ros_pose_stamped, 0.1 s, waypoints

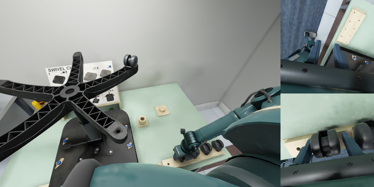R 233 -335 44, 0 0 -100, -15 -99 0, 66. L 198 473 336, 0 0 -100, 100 0 0, 30. Base. Head -22 44. Camera 105 -31 765, 67 -28 -69, -38 -92 0
right_pose: {position: {x: 0.2329, y: -0.3354, z: 0.0436}, orientation: {x: -0.997, y: 0.076, z: 0.002, w: 0.002}}
right_gripper: {position: 0.0664}
left_pose: {position: {x: 0.1975, y: 0.4728, z: 0.3356}, orientation: {x: 0.707, y: 0.707, z: 0.001, w: 0.000}}
left_gripper: {position: 0.0298}
base: {forward: 0.0000, left: 0.0000, turn_left: 0.000}
head: {pan: -0.391, tilt: 0.763}

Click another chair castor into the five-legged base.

right_pose: {position: {x: 0.2328, y: -0.3360, z: 0.0444}, orientation: {x: -0.997, y: 0.076, z: 0.002, w: 0.002}}
right_gripper: {position: 0.0221}
left_pose: {position: {x: 0.1975, y: 0.4726, z: 0.3355}, orientation: {x: 0.711, y: 0.704, z: 0.001, w: -0.002}}
base: {forward: -0.0001, left: -0.0005, turn_left: 0.000}
head: {pan: -0.389, tilt: 0.764}
